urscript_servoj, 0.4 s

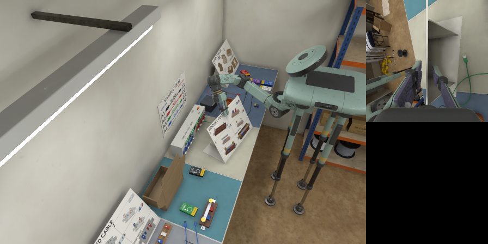R joints 31 98 -60 97 134 -105 10, 574 208 248, -43 30 -85, 84 -20 -50, 25. Torso joints 601. Base. Camera 197 1523 1517, 34 -63 -70, -91 -41 -8
servoj([0.5331, 1.7027, -1.0556, 1.6918, 2.3348, -1.8406, 0.1716])
rq_move(202)
set_torso([0.601])
set_base([0.000, 0.000, 0.0000])

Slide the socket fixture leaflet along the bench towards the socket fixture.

servoj([0.5334, 1.7025, -1.0554, 1.6929, 2.3344, -1.8402, 0.1720])
rq_move(255)
